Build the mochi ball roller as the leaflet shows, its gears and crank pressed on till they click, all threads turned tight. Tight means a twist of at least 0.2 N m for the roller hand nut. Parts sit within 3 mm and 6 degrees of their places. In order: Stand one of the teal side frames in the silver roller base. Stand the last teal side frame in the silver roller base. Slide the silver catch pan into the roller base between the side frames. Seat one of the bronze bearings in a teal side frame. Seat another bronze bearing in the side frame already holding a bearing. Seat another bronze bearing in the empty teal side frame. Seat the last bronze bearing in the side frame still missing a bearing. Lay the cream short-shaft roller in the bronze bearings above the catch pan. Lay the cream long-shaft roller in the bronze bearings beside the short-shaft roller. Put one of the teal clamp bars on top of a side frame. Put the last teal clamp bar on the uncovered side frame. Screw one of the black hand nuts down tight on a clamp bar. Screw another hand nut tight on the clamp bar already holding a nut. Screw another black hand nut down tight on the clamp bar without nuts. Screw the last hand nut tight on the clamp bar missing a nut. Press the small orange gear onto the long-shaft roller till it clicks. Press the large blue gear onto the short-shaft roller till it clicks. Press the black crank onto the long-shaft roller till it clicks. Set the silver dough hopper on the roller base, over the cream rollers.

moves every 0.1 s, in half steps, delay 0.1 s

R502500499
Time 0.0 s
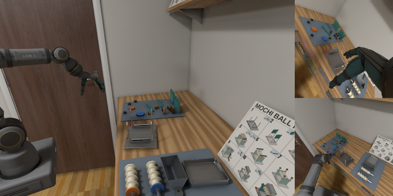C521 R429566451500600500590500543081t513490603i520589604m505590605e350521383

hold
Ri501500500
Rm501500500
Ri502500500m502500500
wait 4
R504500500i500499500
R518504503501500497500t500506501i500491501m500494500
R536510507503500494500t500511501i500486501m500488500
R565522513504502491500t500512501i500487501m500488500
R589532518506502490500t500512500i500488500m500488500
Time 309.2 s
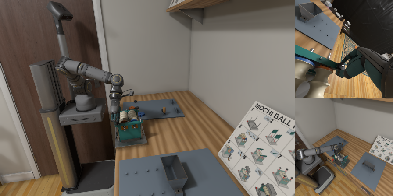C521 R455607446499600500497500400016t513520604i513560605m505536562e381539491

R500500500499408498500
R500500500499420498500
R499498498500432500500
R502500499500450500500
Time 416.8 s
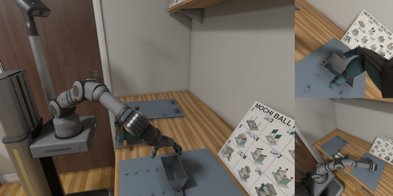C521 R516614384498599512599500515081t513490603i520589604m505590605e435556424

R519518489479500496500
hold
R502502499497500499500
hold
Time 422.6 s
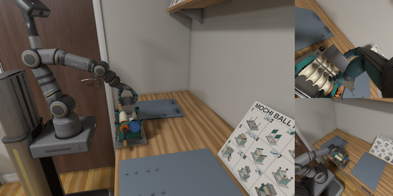C521 R468588466501600500598499517069t513499604i520581606m505579605e366523457

R496510505501500502500
hold
hold
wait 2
R503498498
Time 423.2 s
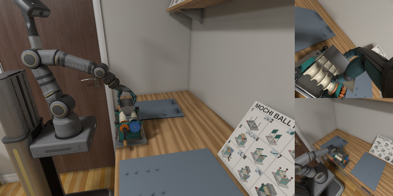C521 R467589467500600500598500517069t513499605i520581606m505579605e366523457

hold
hold
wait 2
R502504499503500501500
R501508497
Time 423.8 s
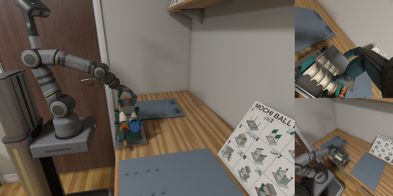C521 R467589467500600501598500517069t513499605i520581606m505579605e367523457

R501512497504498502500
R501512497
R501512497
R502510499
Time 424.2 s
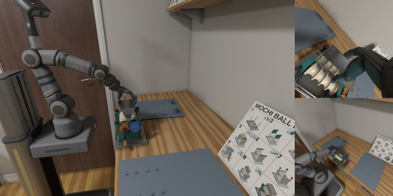C521 R467592467499600502598501518069t513499605i520581606m505579605e368522456

R502508499
R503506498
R502504496
R503504498
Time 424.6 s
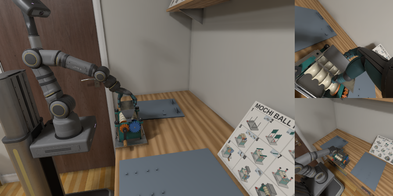C521 R468593467499600502598501518069t513499605i520581606m505579605e368522456

R503502501
R502502503
R500502504
R499502503
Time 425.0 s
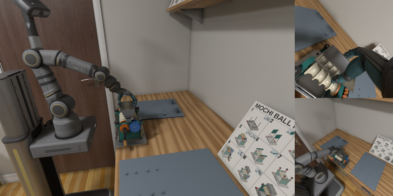C521 R467593467499600502598501518069t513499604i520581606m505579605e369522456

R497502499
hold
R497500495
R499500494
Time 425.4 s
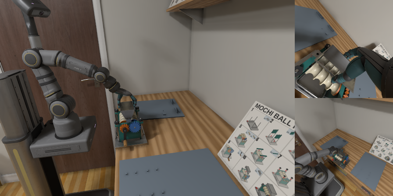C521 R467594467499600502598501518069t513499605i520581605m505579605e368522456

R503500494
R504502495t500532498
R504502500
R504504502
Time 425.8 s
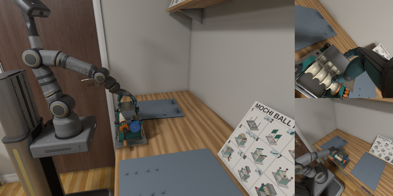C521 R467594466499600502598501518069t513499605i520581605m505579605e368522456

R501506502
hold
R502502499
hold
